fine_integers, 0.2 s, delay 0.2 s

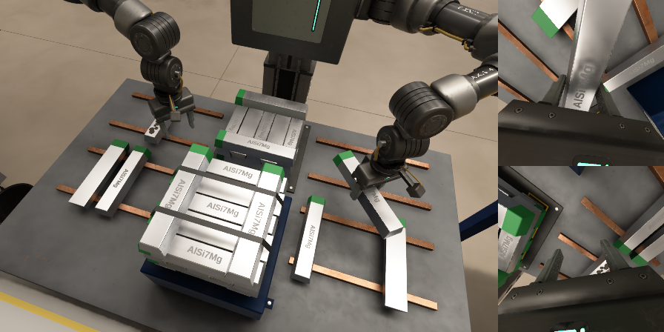R 463 -228 159, 0 0 -100, 76 -65 0, 70. L 502 320 145, 0 0 -100, 60 -80 0, 54. Base. Camera 936 121 788, -54 -15 -83, -29 96 2
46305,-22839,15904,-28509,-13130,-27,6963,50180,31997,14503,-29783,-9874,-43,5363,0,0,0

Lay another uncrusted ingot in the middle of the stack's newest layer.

50321,-30618,14487,-30203,-8698,-39,6963,45089,22570,15844,-28100,-13972,37,4369,-3,0,-3
